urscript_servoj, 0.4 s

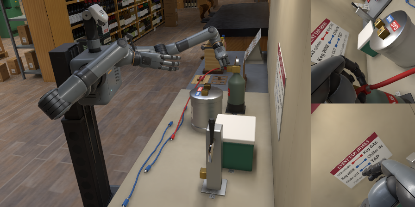R joints -9 92 46 144 -108 51 -43, 438 -122 512, 53 82 -23, 82 -56 -13, 96, tips 17 -13 122, 29 106 123, 6 107 125, -18 107 121. L joints 59 47 -11 49 86 -90 -84, 713 376 277, 30 -5 -95, -16 98 -11, 2, tips 14 -33 108, 25 -59 112, 6 -44 64, -14 -43 56. Torso joints 681. Base. Camera 613 -1353 872, -18 89 -42, 98 16 -9
servoj([-0.1575, 1.6027, 0.7995, 2.5091, -1.8895, 0.8946, -0.7486]) # right
rq_move(0) # right
set_thumb([0.017, -0.013, 0.122]) # right
set_index([0.029, 0.106, 0.123]) # right
set_middle([0.006, 0.107, 0.125]) # right
set_ring([-0.018, 0.107, 0.121]) # right
servoj([1.0317, 0.8288, -0.1926, 0.8501, 1.5008, -1.5666, -1.4717]) # left
rq_move(250) # left
set_thumb([0.014, -0.033, 0.108]) # left
set_index([0.025, -0.059, 0.112]) # left
set_middle([0.006, -0.044, 0.064]) # left
set_ring([-0.014, -0.043, 0.056]) # left
set_torso([0.681])
set_base([0.000, 0.000, 0.0000])

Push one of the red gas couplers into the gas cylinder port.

servoj([-0.1593, 1.5915, 0.8071, 2.5145, -1.8863, 0.9015, -0.7551]) # right
rq_move(66) # right
set_index([0.029, 0.105, 0.123]) # right
set_middle([0.006, 0.044, 0.081]) # right
set_ring([-0.013, 0.040, 0.075]) # right
servoj([1.0163, 0.8345, -0.1864, 0.8841, 1.5047, -1.5699, -1.4584]) # left
rq_move(255) # left
set_thumb([0.021, -0.055, 0.095]) # left
set_index([0.023, -0.036, 0.094]) # left
set_ring([-0.013, -0.042, 0.057]) # left
set_base([0.000, 0.000, 0.0016])
